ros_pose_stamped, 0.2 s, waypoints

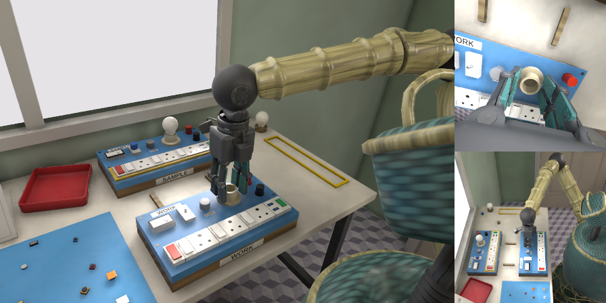R 437 127 79, 0 -1 -100, 26 -96 1, 43. Camera -81 334 509, 80 -30 -52, -32 -94 5
pose: {position: {x: 0.4370, y: 0.1267, z: 0.0794}, orientation: {x: 0.991, y: 0.132, z: -0.001, w: 0.005}}
gripper: {position: 0.0431}

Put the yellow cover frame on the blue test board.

pose: {position: {x: 0.4380, y: 0.1237, z: 0.0983}, orientation: {x: 0.991, y: 0.132, z: -0.001, w: 0.005}}
